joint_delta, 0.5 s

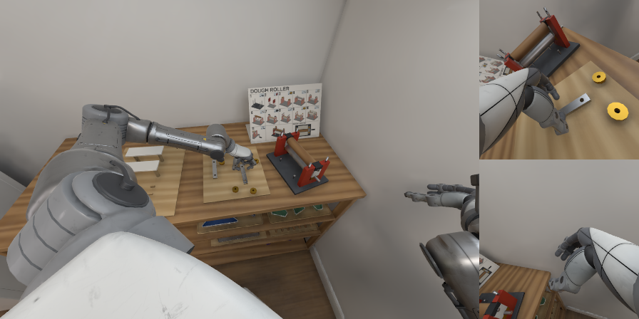R joints 27 35 -30 140 6 -101 111, 587 -186 308, 50 50 -70, 70 -71 -1, 50, tips 13 18 134, 25 84 135, 6 84 136, -11 84 132. L joints 33 74 -63 111 65 -29 3, 561 348 47, 0 0 -100, -71 71 0, 17, tips 16 -28 122, 18 -74 124, 6 -47 80, -11 -44 71. Torso joints 851. Base. Head 36 47. Camera 119 48 690, 55 40 -73, 59 -81 0

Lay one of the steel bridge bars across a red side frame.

R500500500500500500500499t500500500i500500500m500500500r500500500 L482467492461479520488499t499500500i500500500m500500500r500500500 B500500500 E499500
